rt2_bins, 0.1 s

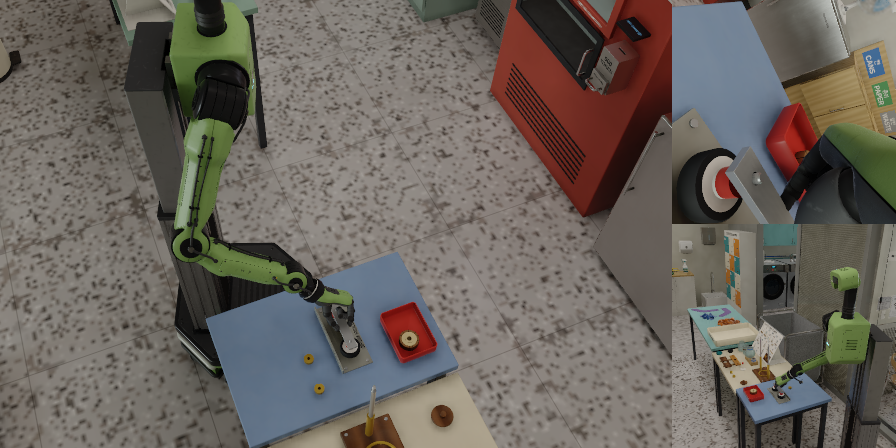R 346 -415 66, 18 -50 -85, 94 34 0, 10, tips 15 29 124, 15 64 125, 6 45 63, -11 43 56. Base. Camera 302 -1341 1882, 1 57 -82, 100 -2 0

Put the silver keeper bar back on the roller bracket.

0 128 128 128 128 128 128 255 128 122 130 127 134 130 128 128 128 128 128 128 128 128 128
